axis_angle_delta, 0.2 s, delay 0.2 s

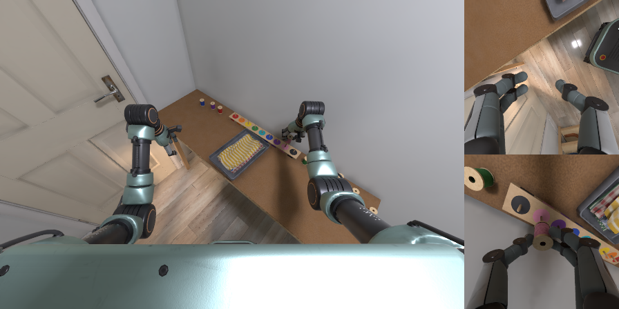R 650 -306 106, 24 -1 -97, 12 99 2, 22, tips 0 -20 145, 12 19 147, -12 19 146. L 544 263 173, 22 -6 -97, -95 -25 -20, 44, tips 0 31 146, 12 -30 146, -12 -30 147. Base. Head 0 56. Camera 126 0 732, 56 0 -83, 0 -100 0

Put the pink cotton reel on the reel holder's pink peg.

right position: 0.4 0.1 -0.1; rotation: -0.09 -0.93 0.35 0.3; gripper: 0.7; thumb: 0.0 1.0 -0.4; index: 0.0 -0.8 -0.3; middle: 0.0 -0.8 -0.2
left position: 0.0 0.0 0.0; thumb: 0.0 0.1 0.0; index: 0.0 0.0 0.0; middle: 0.0 0.0 0.0
base: 0.0 0.0 0.0
